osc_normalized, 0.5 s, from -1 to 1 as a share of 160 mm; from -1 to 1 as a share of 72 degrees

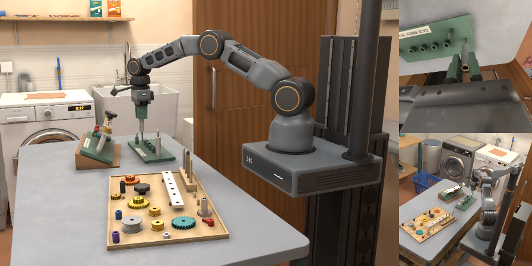R 423 -480 121, 0 0 -100, 0 -100 0, 17. Base. Camera 804 1060 439, -36 -90 -24, -93 38 0

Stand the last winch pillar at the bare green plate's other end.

[-0.001, 0.003, -0.243, 0.000, 0.000, 0.000, 1.00, 0.000, 0.000, 0.000]
